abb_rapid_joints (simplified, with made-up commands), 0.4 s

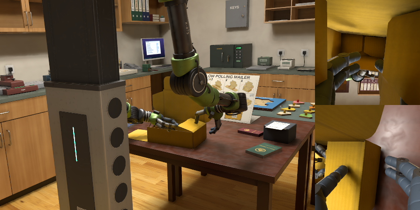R joints 13 4 70 72 -93 48, 506 -131 83, 32 54 -78, 24 -84 -48, 66, tips 0 -44 146, 12 38 147, -12 39 146. L joints 4 6 48 106 -52 133, 485 27 67, 3 -97 -25, 100 4 -1, 25, tips 0 22 145, 12 -21 147, -12 -20 147. Torso joints 764. Base. Camera -773 -715 501, 81 54 -21, 55 -84 -4
T_ROB_R: MoveAbsJ [13.4,3.9,70.1,71.6,-92.8,47.8], v10, fine, tool0;
T_ROB_R: g_MoveTo 65.8;
T_ROB_R: Set_thumb [0.0,-44.2,145.8];
T_ROB_R: Set_index [11.5,38.5,146.5];
T_ROB_R: Set_middle [-11.5,38.9,146.5];
T_ROB_L: MoveAbsJ [3.6,5.8,47.6,106.0,-52.1,132.9], v10, fine, tool0;
T_ROB_L: g_MoveTo 25.0;
T_ROB_L: Set_thumb [0.0,21.6,145.3];
T_ROB_L: Set_index [11.5,-20.6,146.7];
T_ROB_L: Set_middle [-11.5,-20.5,146.7];
Set_torso [764.1];
Set_base [0.0,0.0,0.0];

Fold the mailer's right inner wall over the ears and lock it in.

T_ROB_R: MoveAbsJ [11.0,4.0,69.0,74.0,-91.2,45.5], v50, fine, tool0;
T_ROB_R: g_MoveTo 62.9;
T_ROB_R: Set_thumb [0.0,-40.7,145.8];
T_ROB_R: Set_index [11.5,38.8,146.6];
T_ROB_R: Set_middle [-11.5,38.8,146.6];
T_ROB_L: MoveAbsJ [3.9,7.0,43.1,109.6,-54.7,129.3], v50, fine, tool0;
T_ROB_L: g_MoveTo 25.1;
T_ROB_L: Set_thumb [0.0,21.1,146.1];
T_ROB_L: Set_index [11.5,-20.5,145.7];
T_ROB_L: Set_middle [-11.5,-20.8,146.8];
